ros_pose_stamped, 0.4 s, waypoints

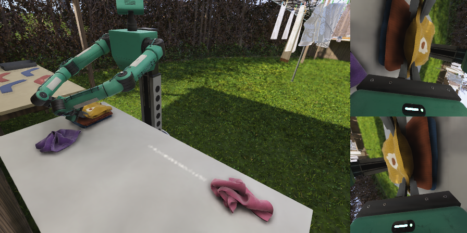R 599 -56 876, -74 19 -64, 65 2 -76, 8. L 598 64 879, -73 -24 -64, -66 -1 75, 8. Base. Camera 1145 1090 1461, -74 -46 -49, -55 84 3
right_pose: {position: {x: 0.5988, y: -0.0561, z: 0.8764}, orientation: {x: -0.663, y: -0.617, z: 0.229, w: 0.358}}
right_gripper: {position: 0.0084}
left_pose: {position: {x: 0.5983, y: 0.0641, z: 0.8794}, orientation: {x: 0.679, y: -0.598, z: -0.214, w: 0.367}}
left_gripper: {position: 0.0081}
base: {forward: 0.0000, left: 0.0000, turn_left: 0.000}

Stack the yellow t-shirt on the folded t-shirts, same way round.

right_pose: {position: {x: 0.6059, y: -0.0571, z: 0.8697}, orientation: {x: -0.659, y: -0.605, z: 0.243, w: 0.375}}
right_gripper: {position: 0.0044}
left_pose: {position: {x: 0.6067, y: 0.0628, z: 0.8730}, orientation: {x: 0.676, y: -0.591, z: -0.227, w: 0.378}}
left_gripper: {position: 0.0051}
base: {forward: 0.0001, left: -0.0002, turn_left: 0.000}
